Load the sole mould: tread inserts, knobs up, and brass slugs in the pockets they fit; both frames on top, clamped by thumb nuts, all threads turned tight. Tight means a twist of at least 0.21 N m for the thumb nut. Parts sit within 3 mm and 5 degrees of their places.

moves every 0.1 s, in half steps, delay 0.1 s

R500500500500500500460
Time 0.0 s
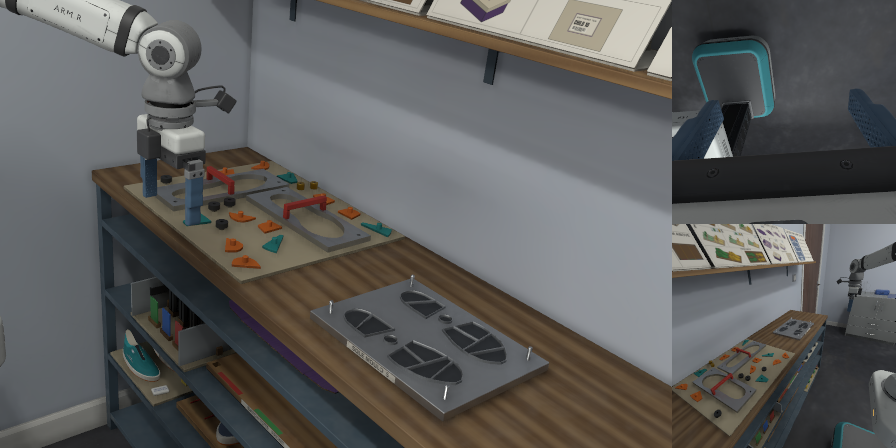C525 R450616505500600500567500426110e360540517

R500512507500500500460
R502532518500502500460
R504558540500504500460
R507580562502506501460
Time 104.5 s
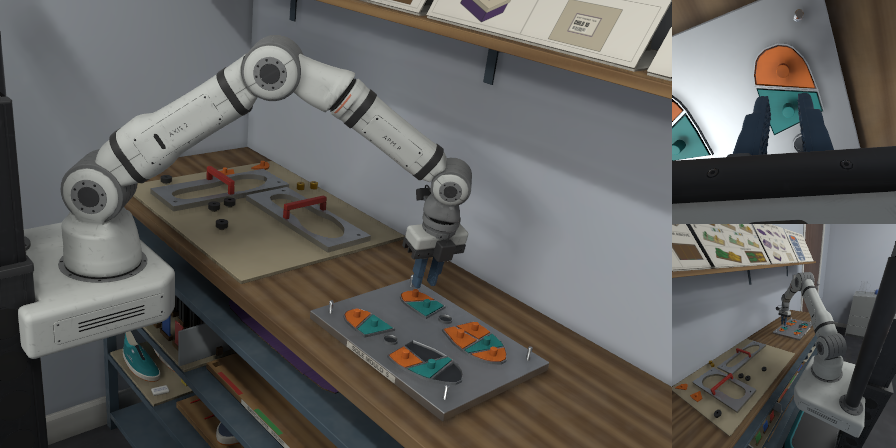C525 R559674575494599516592499539028e480573570

R426480607497512501500
R425490609497512501500
R425496606497512501500
R423498608496512500500
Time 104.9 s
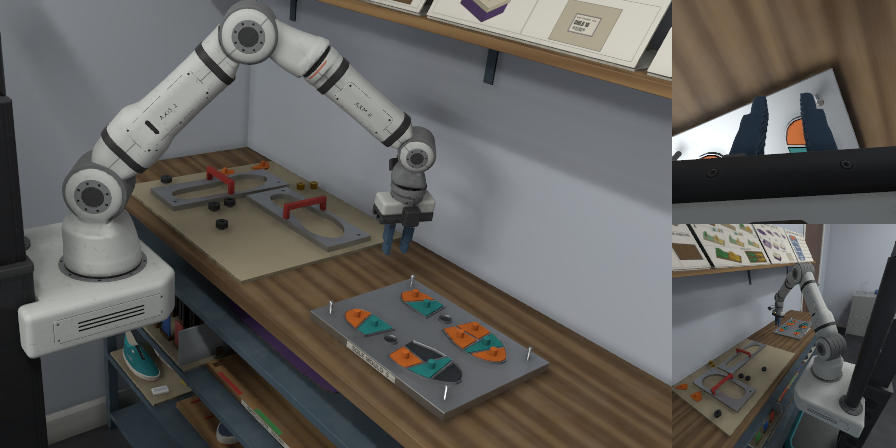C525 R545669596495599515595500532028e469562580

R423500608496512500500
R425500609496512500500
R426498607496512500500
R425498609496510500500
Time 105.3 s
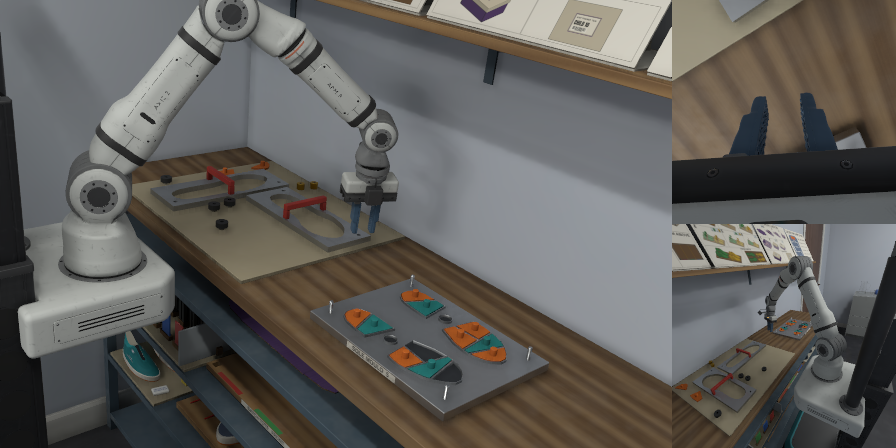C525 R529669617497599512597500524028e458555590

R424500608496510500500
R423500608496512500500
R425500609496512500500
R426500607496512500500
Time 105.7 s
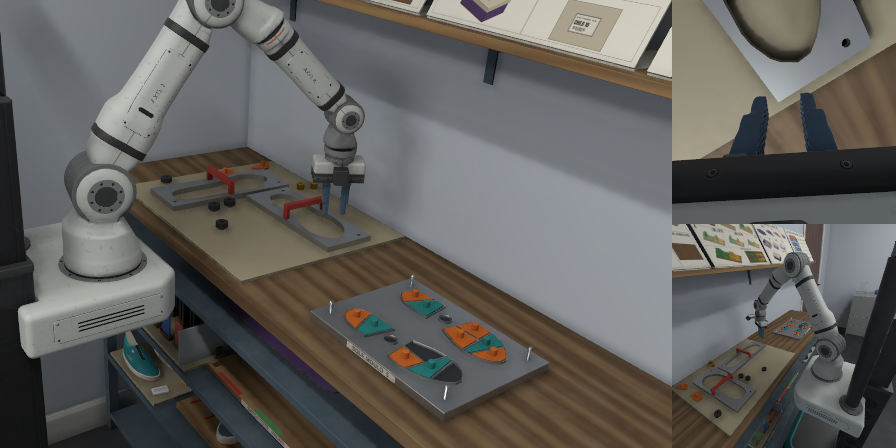C525 R513669639499600508599500516028e450552599

R426498607496512500500
R426498607496512502500
R425498609496512502500
R425500609497512501500
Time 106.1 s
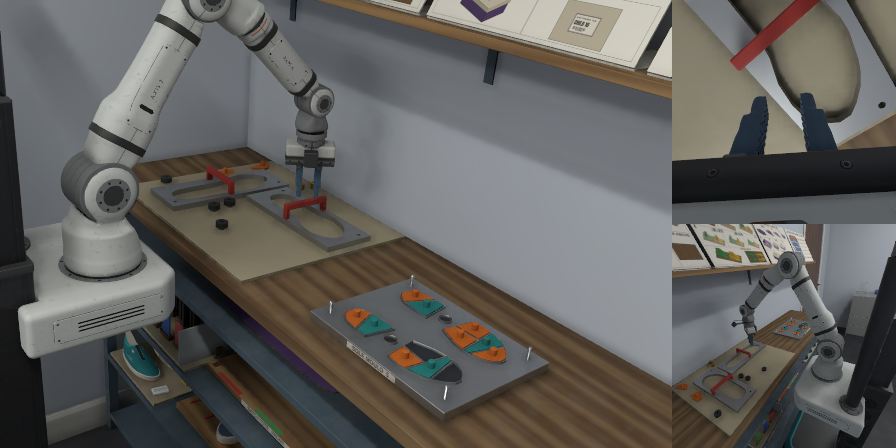C525 R498668661500600504600500507028e443552609

R425500609496512500500
R425500609497512501500
R425500609497512501500
R425500609499512502500
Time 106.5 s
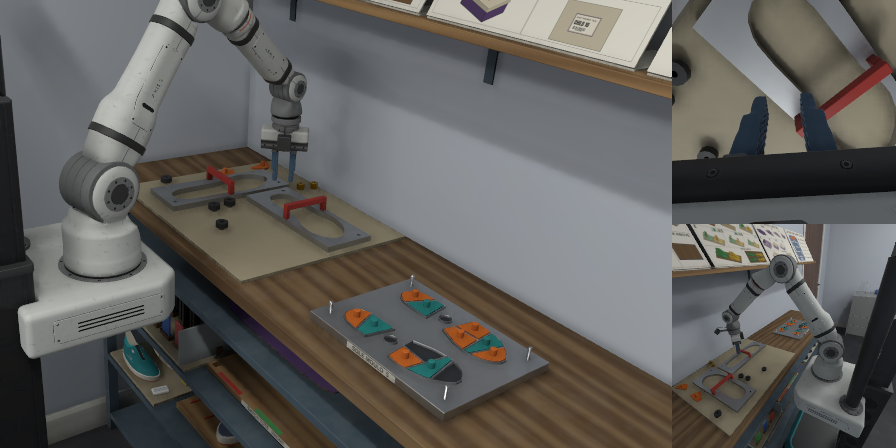C525 R482668682501600501600499499028e438555620

R425500609499512502500
R426500607500512500500
R426502607500510500500
R425502609502510501500
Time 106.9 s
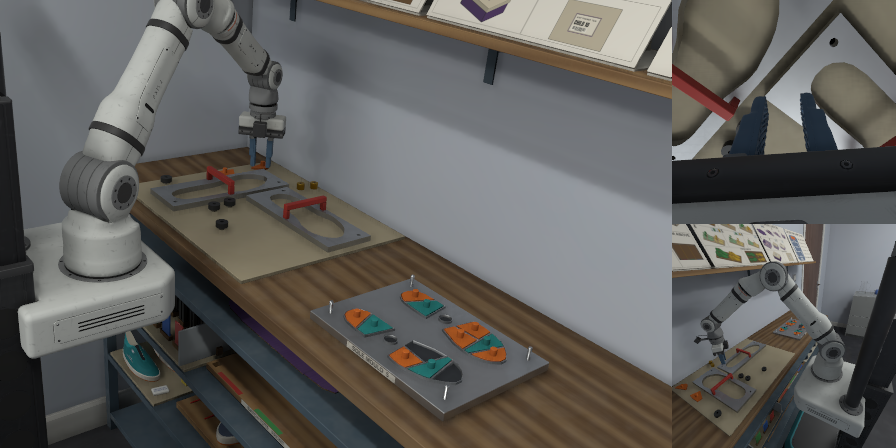C525 R466669704500600500599499490028e432561633

R425508609502512501500
R427516606502512501500
R432532599500512500500
R442546586502510501500
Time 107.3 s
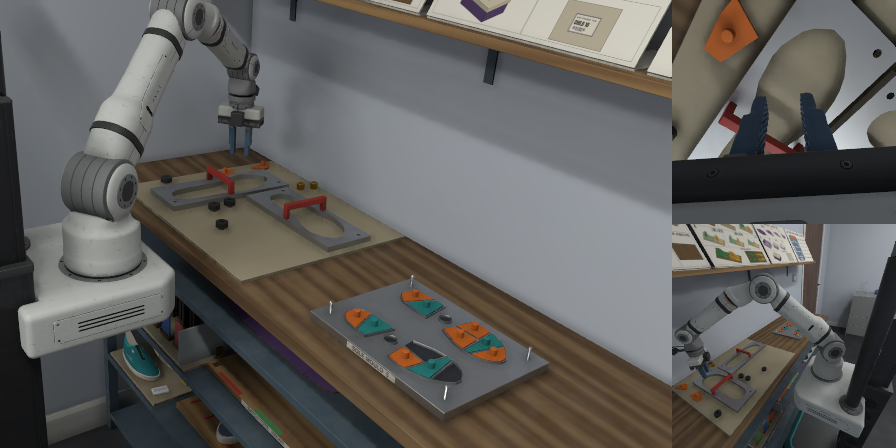C525 R451670726500600500598500482028e427570646

R461554558502506501500
R480550528502504501500
R495530508
R499512502
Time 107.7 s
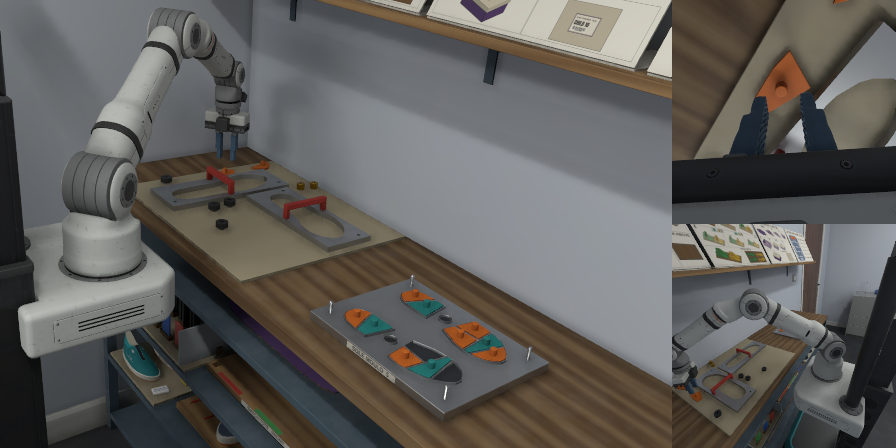C525 R442680738500600500597500477028e423582656

hold
hold
hold
R499516497
R498530496
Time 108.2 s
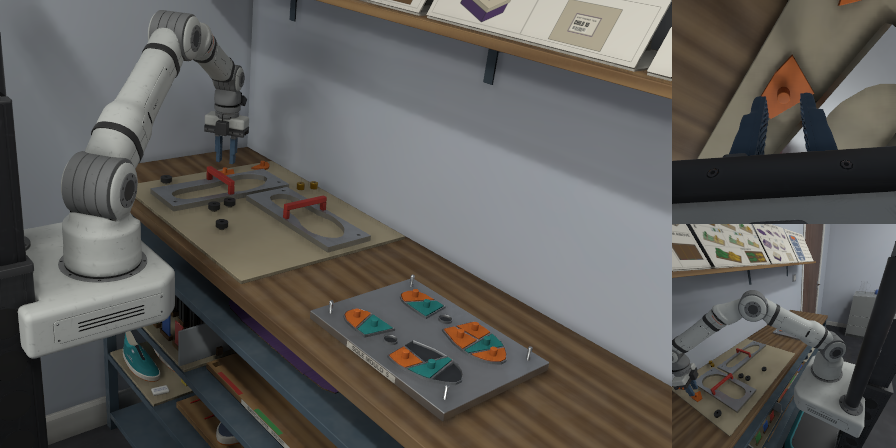C525 R441681739500600500597500477028e424582656

R499538497
R500530500
R500516500
hold
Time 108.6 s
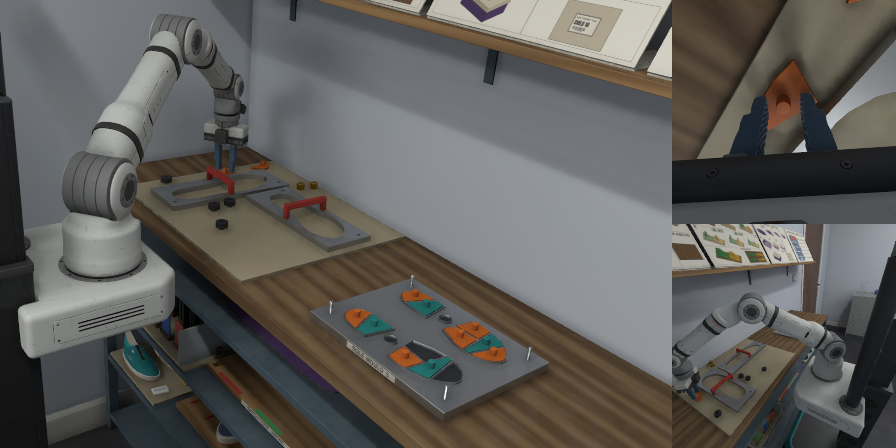C525 R441688738500600500597500477028e424585658

hold
R500500500500500500472
hold
hold
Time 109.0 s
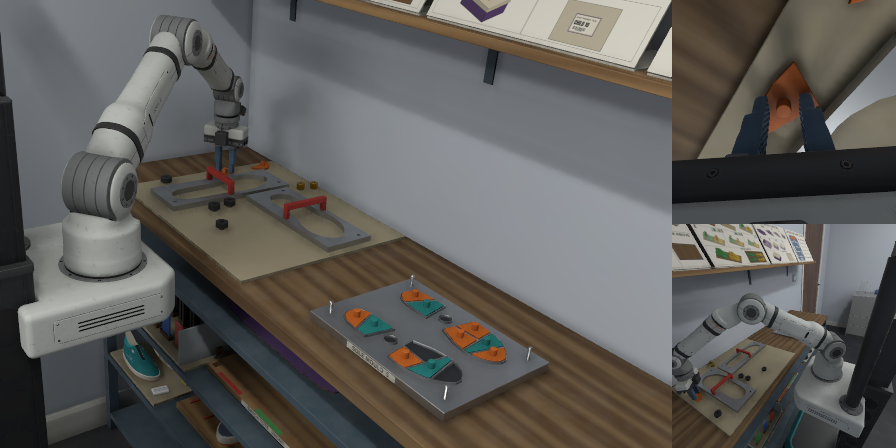C525 R441689738500600500597500477021e424585658

hold
hold
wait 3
R499476497
R503450492
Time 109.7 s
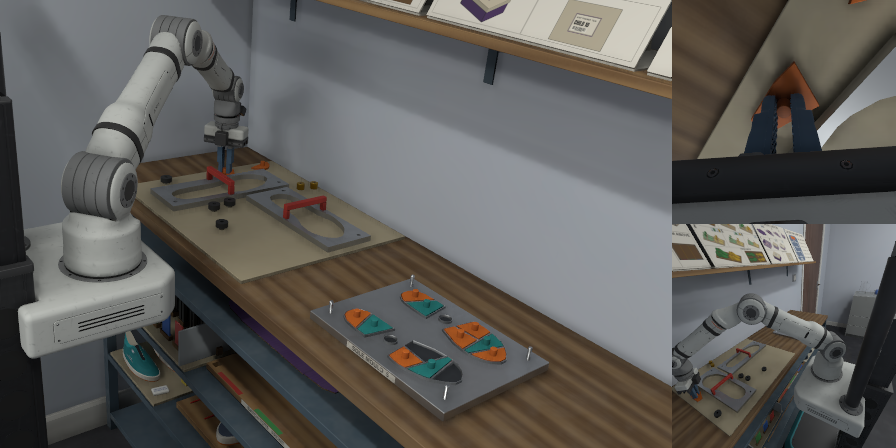C525 R441688738500600500597500477011e424585658

R514424473500506500500
R528418447500512500500
R545430417500516500500
R554450397500518500500
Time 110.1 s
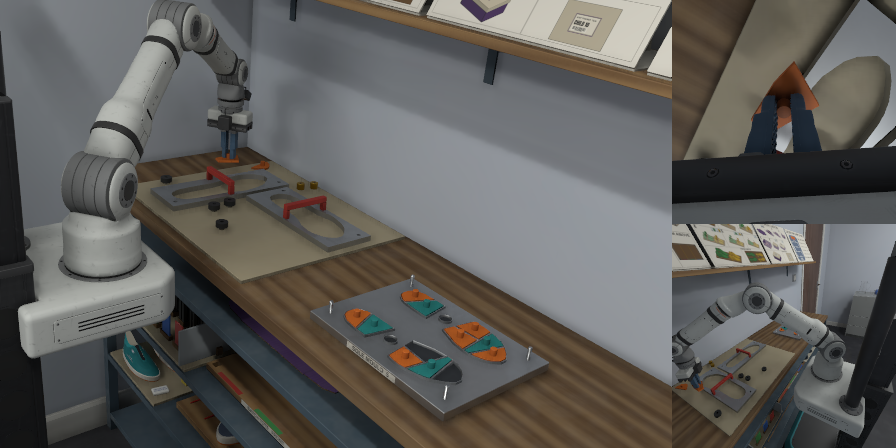C525 R445674731500600501596500472011e424576652

R562474385498520499500
R563486384498522499500
R562496381497522501500
R562498381497520501500
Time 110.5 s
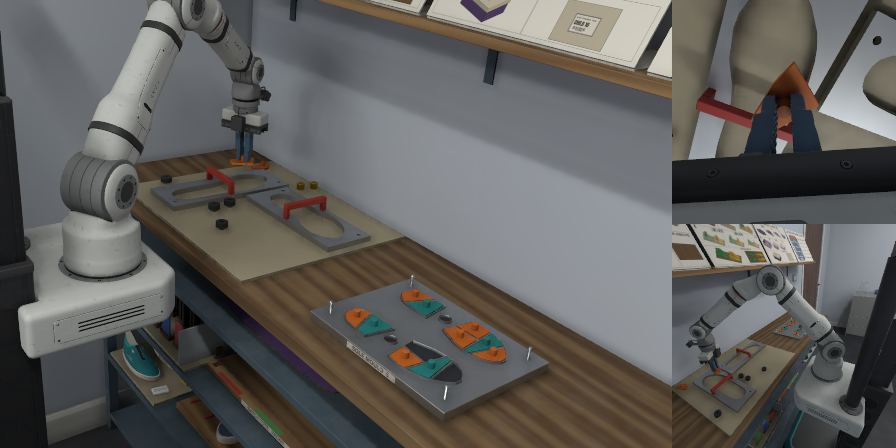C525 R458669709500600501591500458011e428562636

R562500381498520499500
R562500381500520500500
R564498382500520500500
R564498382498520499500
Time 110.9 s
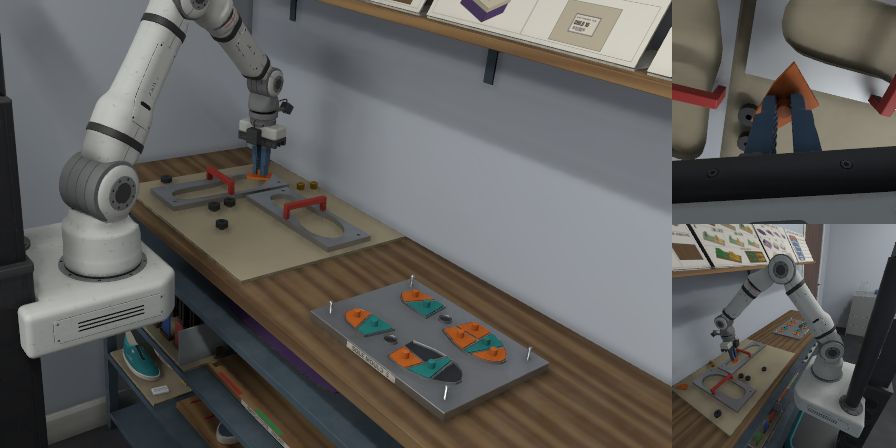C525 R471669685500600501584501446011e432555623

R564500382498520499500
R562500381498522499500
R564500382498522499500
R563498384498520499500
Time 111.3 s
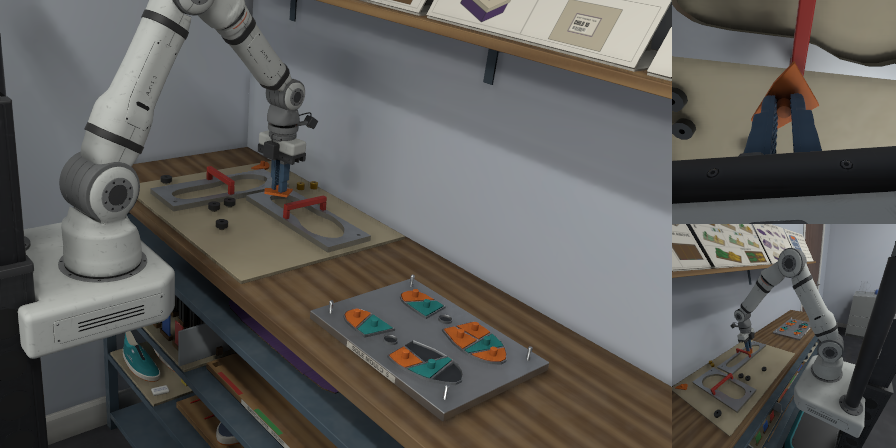C525 R484669661500600500575500434011e436550610

R563500384498520499500
R564500382500520500500
R564500382500520500500
R564500382498520499500
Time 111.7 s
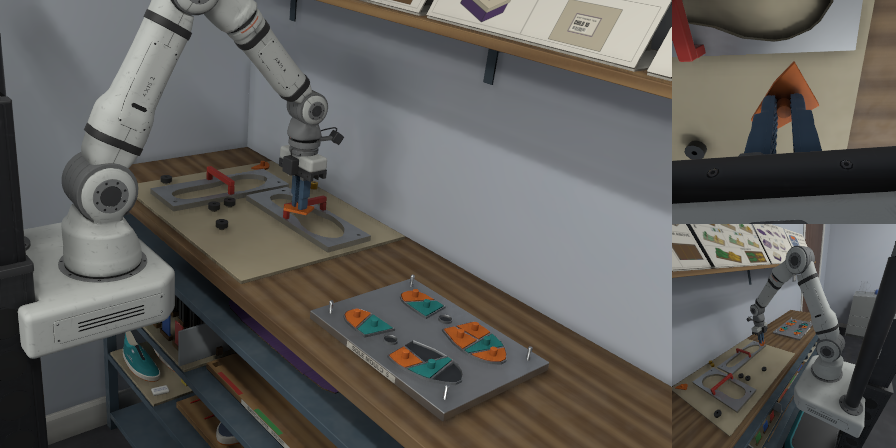C525 R498669638500600501565501424011e440548600

R566498383498520499500
R566498383498520499500
R567500381498522499500
R565500380498522499500
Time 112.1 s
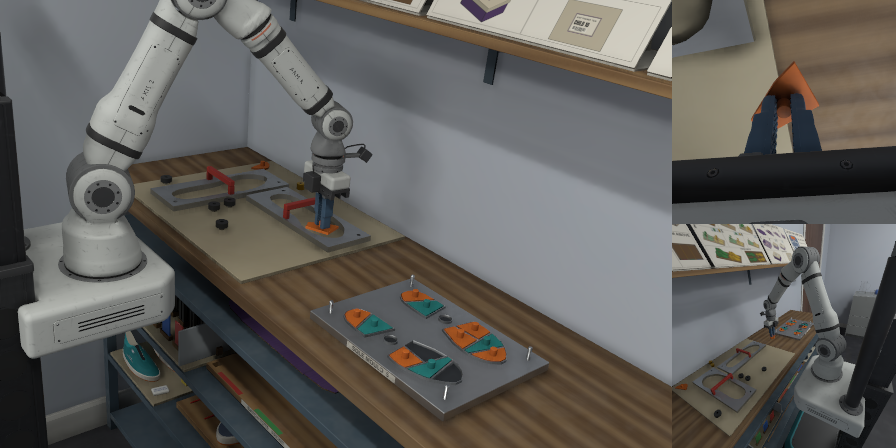C525 R511669614500600501553501415011e445548591

R566500383498520499500
R566500383498520499500
R567500381498520499500
R567500381498520499500
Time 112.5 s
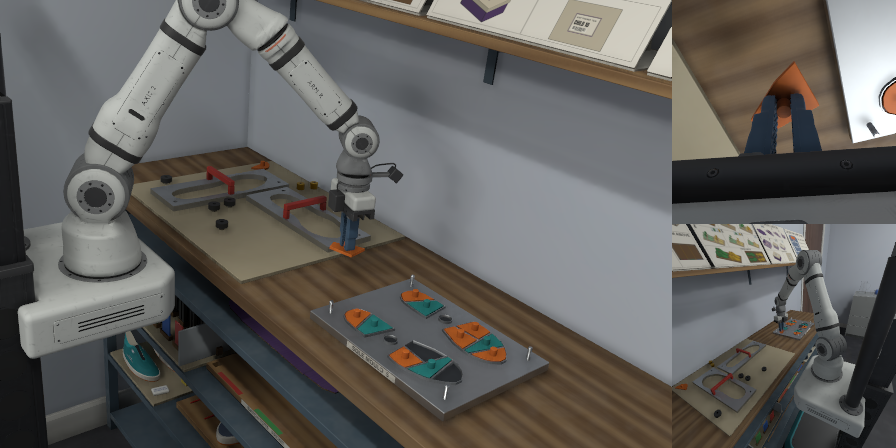C525 R524669590500600501540501408011e452550582

R567500381498520499500
R566500383498520499500
R567500381500520500500
R565500380500520500500
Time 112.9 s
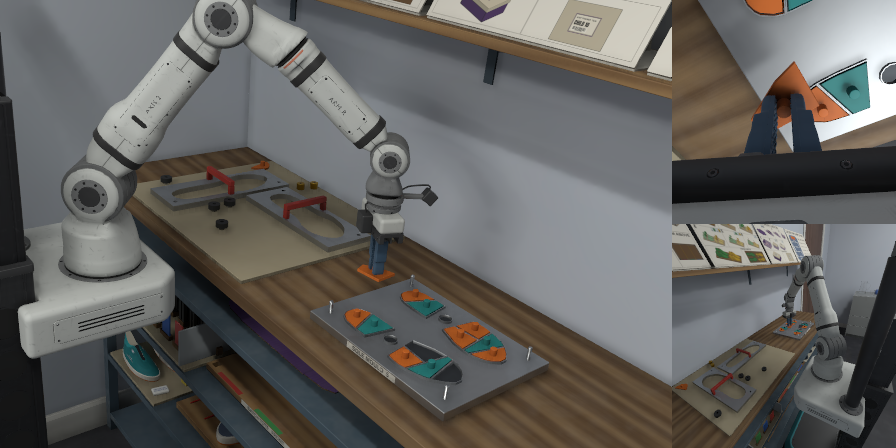C525 R538669567500600500527500404011e460555572

R565504380498522499500
R563510384498520499500
R561522390498518499500
R555534400498514499500
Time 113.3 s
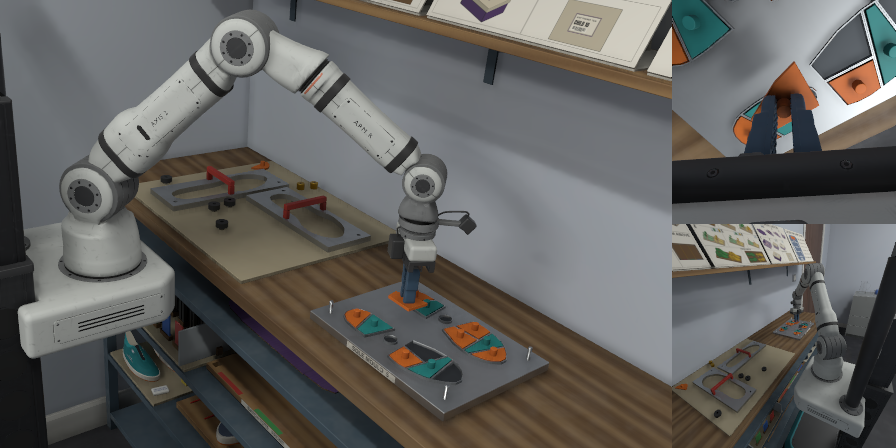C525 R551670543500600501513501401011e470564561

R539544430498510499500
R522544462
R508528486
hold
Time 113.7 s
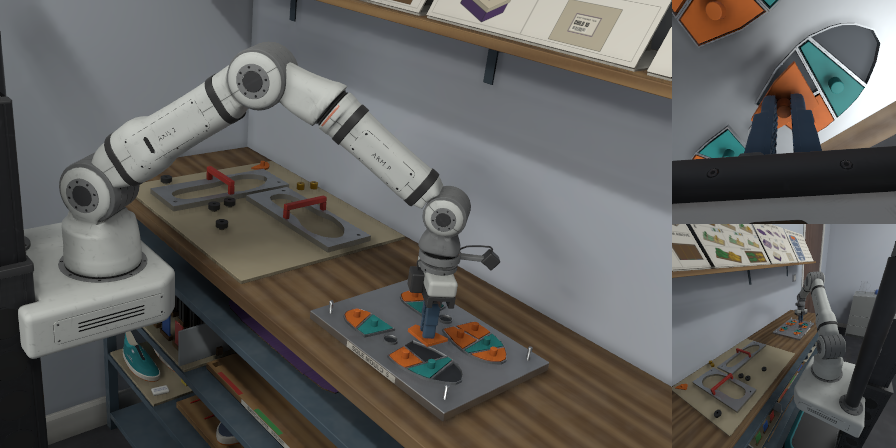C525 R558678530500600500507500400011e478575553

hold
hold
hold
R499516502
R497528501
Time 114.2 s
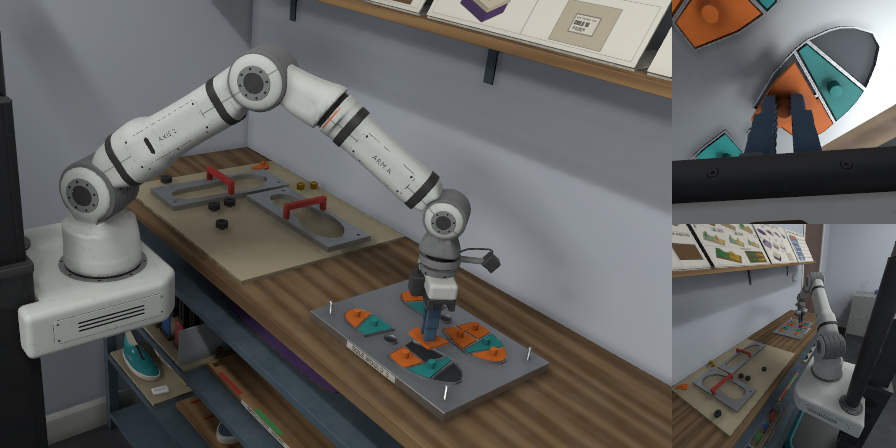C525 R558679530501600500507500400011e479576552

R497532501
R500522500500500500500
R500518500
R500516500
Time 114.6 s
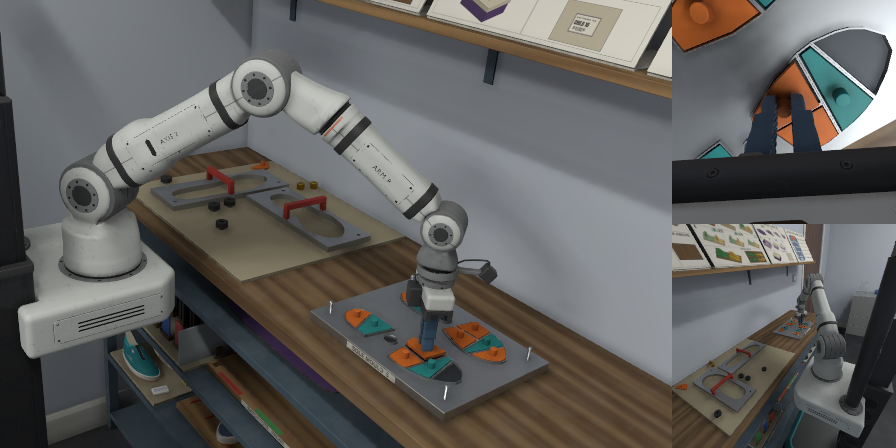C525 R558684530500600500507500400011e480578552

R500510500
R500504500
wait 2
R500504500500500500510
R500504500500500500509
hold
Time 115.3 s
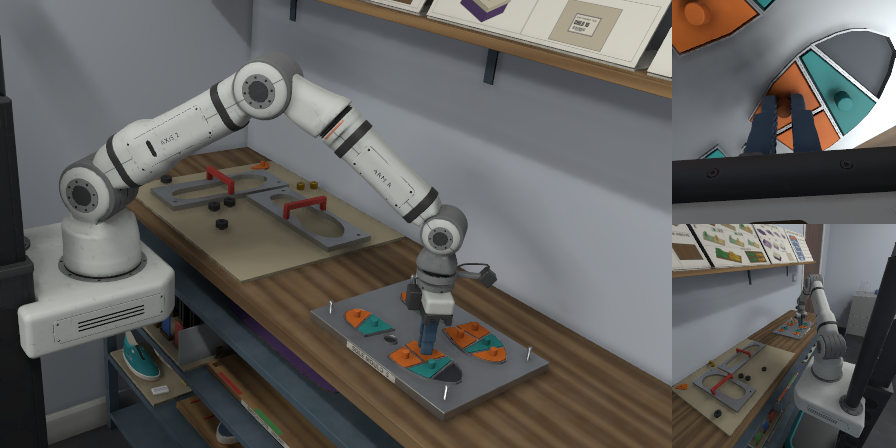C525 R558686530500600500507500400011e481579552

hold
hold
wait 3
R499476502
R497450508500500500508
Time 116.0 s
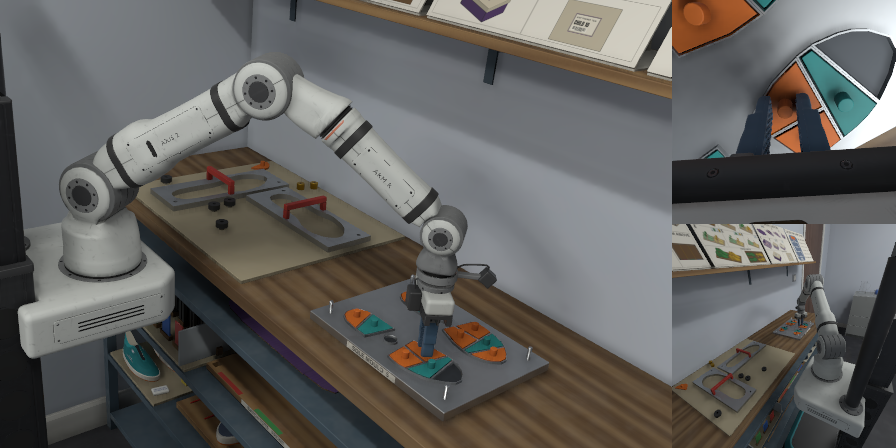C525 R558686530500600500507500400020e481579552

R488426535
R473426566
R462440599
R454460615
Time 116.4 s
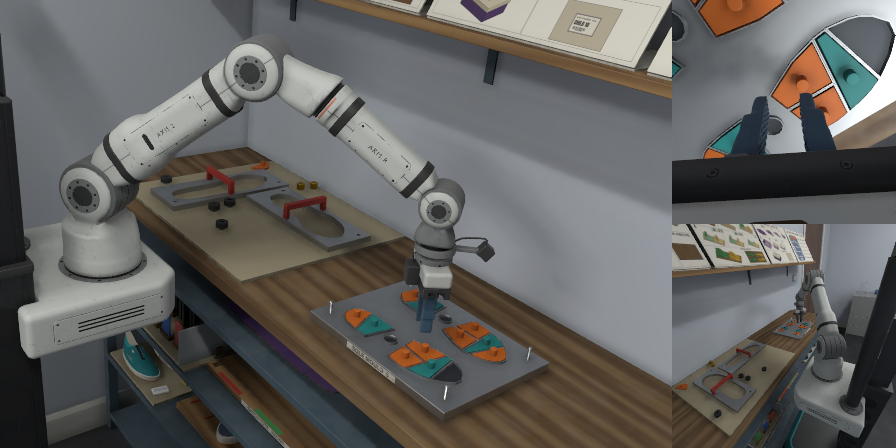C525 R555674537501600500507500400028e476571556

R452480626501500498500
R450492629
R450496629501500498500
R450498629502500497500
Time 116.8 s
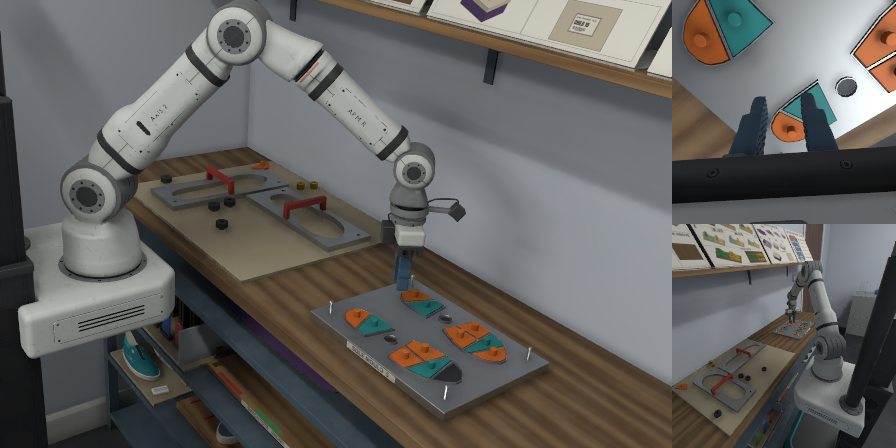C525 R545669561502600500507500400028e466560568

R450500629502500497500
R449500628502500497500
R450500626500500496500
R451500628
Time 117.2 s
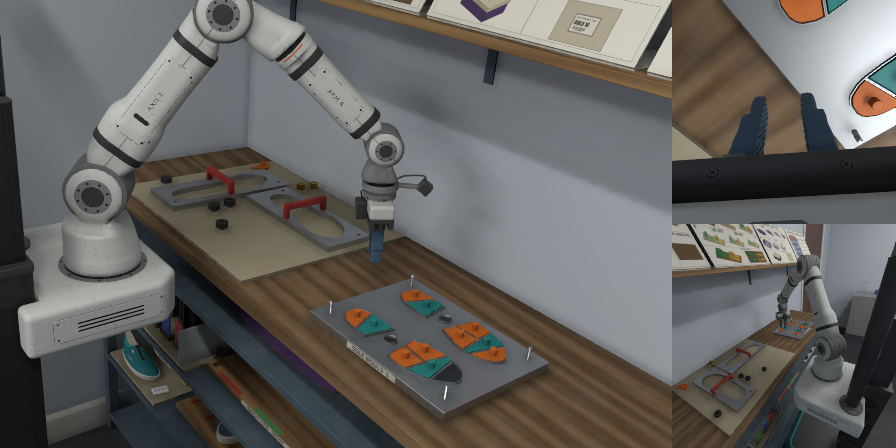C525 R535669587504600500507500400028e458554580

R450498629500498496500
R450500629502498497500
R451498628503500495500
R451500628502500497500
